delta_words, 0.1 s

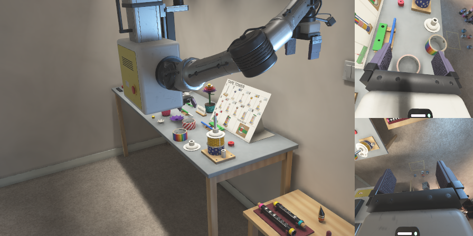R 404 227 1079, 0 100 0, 42 0 -91, 94. L 17 687 1895, 38 45 -81, -91 0 -42, 94. Base. Camera 834, -3 37 93, 100 7 0

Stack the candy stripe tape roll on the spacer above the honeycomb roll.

R right 0 L left 14 down 24 away 34 ccw 1 B500500500
